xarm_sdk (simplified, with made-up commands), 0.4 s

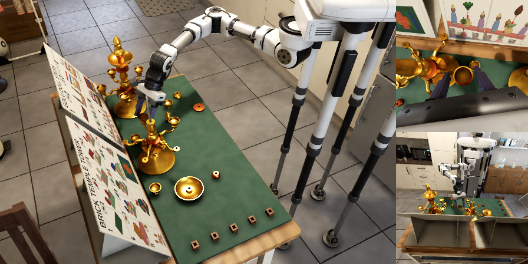R 800 152 162, 34 36 -87, 72 -69 0, 56. Base. Camera 577 1128 1058, 1 -71 -71, -100 -1 -1
arm.set_servo_cartesian([800.5, 151.9, 162.3, -179.8, -29.9, 46.2])
arm.set_gripper_position(436)
base.move(0.0, 0.0, 0.0)

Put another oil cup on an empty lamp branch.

arm.set_servo_cartesian([798.6, 150.8, 183.4, -179.8, -29.9, 45.7])
arm.set_gripper_position(466)
base.move(-0.1, 0.1, 0.0)
